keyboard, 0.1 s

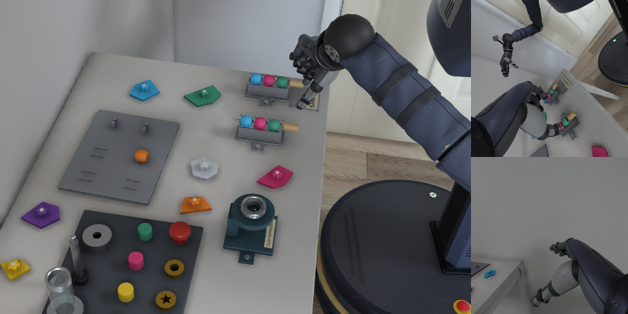R 32 697 1388, -47 61 -63, -88 -40 27, 96, tips 15 -12 123, 21 106 124, 4 106 125, -13 107 122, -28 104 102. L 158 743 926, -35 93 8, -20 0 -98, 32, tips 15 -14 125, 15 -79 125, 7 -43 73, -10 -41 65, -21 -39 59. Camera 866, 3 70 71, 100 -5 0

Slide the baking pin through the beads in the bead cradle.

L> d3 r9 s1
